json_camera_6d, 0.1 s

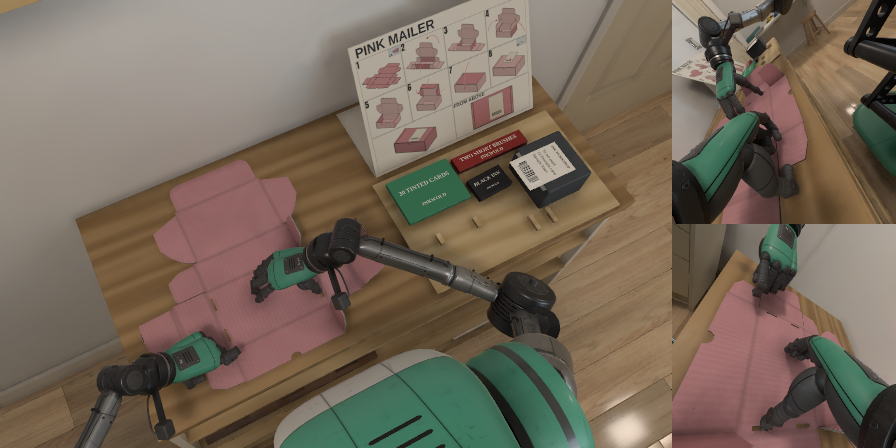R -96 138 1259, -5 44 90, -99 9 -10, 96, tips 15 -13 123, 21 105 124, 4 105 125, -12 107 122, -28 105 102. L -228 277 1196, 10 37 93, -84 53 -12, 25, tips 16 -19 106, 17 -74 107, 6 -44 74, -10 -40 66, -21 -39 60. Base. Camera 2004, 1 -44 -90
{"right": {"position": [-0.096, 0.138, 1.259], "rotation": [0.129, 0.894, -0.428, -0.990, 0.093, -0.104], "gripper": 0.096, "thumb": [0.015, -0.013, 0.123], "index": [0.021, 0.105, 0.124], "middle": [0.004, 0.105, 0.125], "ring": [-0.012, 0.107, 0.122], "little": [-0.028, 0.105, 0.102]}, "left": {"position": [-0.228, 0.277, 1.196], "rotation": [0.535, 0.765, -0.360, -0.839, 0.530, -0.120], "gripper": 0.025, "thumb": [0.016, -0.019, 0.106], "index": [0.017, -0.074, 0.107], "middle": [0.006, -0.044, 0.074], "ring": [-0.010, -0.040, 0.066], "little": [-0.021, -0.039, 0.060]}, "base": [0.000, 0.000, 0.000]}

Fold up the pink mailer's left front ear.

{"right": {"position": [-0.094, 0.147, 1.276], "rotation": [0.130, 0.887, -0.444, -0.991, 0.111, -0.069], "gripper": 0.096, "thumb": [0.016, -0.010, 0.123], "index": [0.021, 0.105, 0.124], "middle": [0.003, 0.111, 0.126], "ring": [-0.012, 0.107, 0.122], "little": [-0.028, 0.105, 0.102]}, "left": {"position": [-0.230, 0.279, 1.204], "rotation": [0.535, 0.763, -0.362, -0.839, 0.531, -0.120], "gripper": 0.025, "thumb": [0.016, -0.019, 0.106], "index": [0.016, -0.074, 0.108], "middle": [0.006, -0.044, 0.074], "ring": [-0.010, -0.040, 0.066], "little": [-0.021, -0.039, 0.060]}, "base": [0.000, 0.000, 0.000]}
